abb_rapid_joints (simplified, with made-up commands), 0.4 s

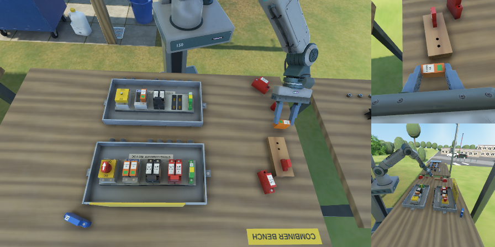R joints 2 51 38 98 79 -53 119, 696 163 53, 65 -27 -71, -39 -92 0, 43. Torso joints 505. Base. Camera 862 -294 606, -42 18 -89, 31 95 5
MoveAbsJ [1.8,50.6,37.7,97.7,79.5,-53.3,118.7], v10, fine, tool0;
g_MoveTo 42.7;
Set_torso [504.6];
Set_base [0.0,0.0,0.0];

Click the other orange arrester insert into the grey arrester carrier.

MoveAbsJ [19.0,37.3,39.8,116.0,64.2,-34.5,118.0], v300, fine, tool0;
g_MoveTo 32.7;
